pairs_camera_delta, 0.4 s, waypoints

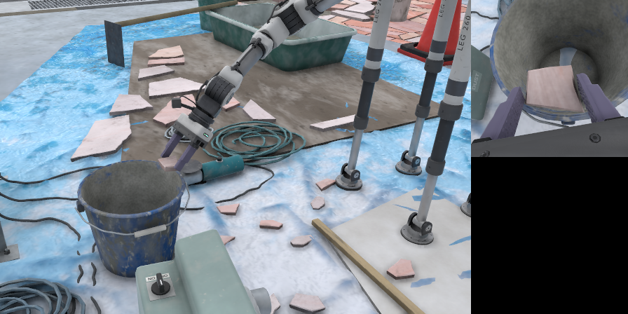R -169 8 1264, -57 82 1, -57 -41 71, 65. Camera 917, 3 -88 -48

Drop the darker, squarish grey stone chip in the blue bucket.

position x=-75 y=+47 z=+6 grip=-10
